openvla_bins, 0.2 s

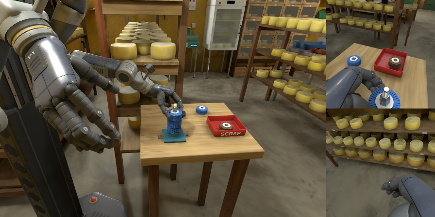R -84 2 309, 61 51 60, 15 67 -73, 96, tips 15 -12 123, 21 106 124, 4 106 125, -13 107 122, -28 104 102. L 42 16 741, 41 91 -2, -73 31 -61, 49, tips 15 -16 124, 24 -80 125, 6 -80 125, -10 -42 56, -22 -42 51. Base. Camera 485, 2 -88 -48

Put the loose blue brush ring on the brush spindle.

128 128 128 128 128 128 255 128 128 128 128 128 128 128 128 128 128 128 128 128 128 128 128 132 130 128 128 128 91 128 128 128 128 128 128 128 128 128 128 128 128 128 128 128 128 128 128
